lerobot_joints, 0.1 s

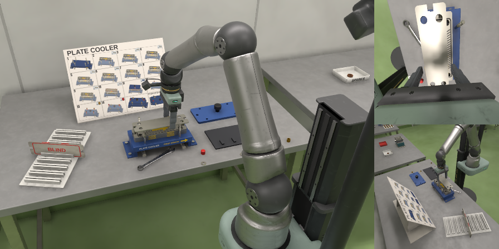R joints 79 25 2 101 3 55 -79, 162 -489 119, 6 2 -100, 0 -100 -2, 72. Torso joints 462. Camera 461 558 856, -27 -77 -57, -95 32 2
{"j1.pos": 79.0, "j2.pos": 24.6, "j3.pos": 1.9, "j4.pos": 101.2, "j5.pos": 3.4, "j6.pos": 54.8, "j7.pos": -79.0, "grip.pos": 65, "t1.pos": 462.3}

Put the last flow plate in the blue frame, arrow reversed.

{"j1.pos": 78.6, "j2.pos": 23.6, "j3.pos": 1.7, "j4.pos": 100.6, "j5.pos": 2.9, "j6.pos": 56.5, "j7.pos": -78.9, "grip.pos": 29, "t1.pos": 462.4}
